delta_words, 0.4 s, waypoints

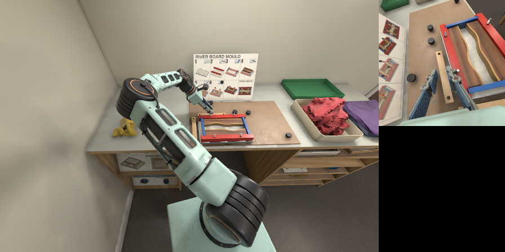R 125 600 624, 63 78 2, 4 0 -100, 28. Base. Camera 670, 0 77 64, 100 0 0

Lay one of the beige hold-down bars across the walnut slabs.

R down 37 near 1 tipaway 0 B500500500
